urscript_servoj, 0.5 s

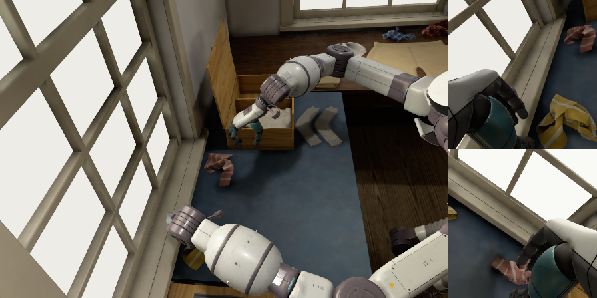R joints 123 49 -76 108 63 -82 56, 794 -169 215, -1 0 -100, 100 5 -1, 44, tips 21 26 153, 30 90 154, 6 90 154. L joints 118 40 -70 66 94 -68 -25, 956 251 170, 1 -1 -100, -68 74 -1, 31, tips 21 -32 153, 30 -84 154, 6 -84 155. Torso joints 313. Base. Camera 632 882 1156, 18 -72 -67, -98 -14 -11
servoj([2.1509, 0.8527, -1.3241, 1.8886, 1.1053, -1.4330, 0.9715]) # right
rq_move(160) # right
set_thumb([0.021, 0.026, 0.153]) # right
set_index([0.030, 0.090, 0.154]) # right
set_middle([0.006, 0.090, 0.154]) # right
servoj([2.0570, 0.6963, -1.2192, 1.1442, 1.6410, -1.1832, -0.4434]) # left
rq_move(188) # left
set_thumb([0.021, -0.032, 0.153]) # left
set_index([0.030, -0.084, 0.154]) # left
set_middle([0.006, -0.084, 0.155]) # left
set_torso([0.313])
set_base([0.000, 0.000, 0.0000])

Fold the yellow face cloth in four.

servoj([2.1521, 0.8526, -1.3234, 1.8891, 1.1064, -1.4341, 0.9715]) # right
set_thumb([0.022, 0.025, 0.153]) # right
set_index([0.030, 0.091, 0.154]) # right
servoj([1.9692, 0.6205, -1.1805, 0.9540, 1.8064, -1.2557, -0.9267]) # left
set_index([0.030, -0.083, 0.154]) # left
set_middle([0.006, -0.083, 0.155]) # left
